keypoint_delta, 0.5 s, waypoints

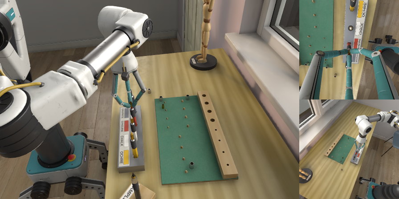R -107 529 602, 0 100 0, -93 0 36, 5, tips 0 -9 199, 8 4 199, -7 5 199. Base. Camera 1411, -5 65 76, 100 8 0

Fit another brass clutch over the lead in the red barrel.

R500512500495499501505499497t500506498i492494497m507496497 B500500500
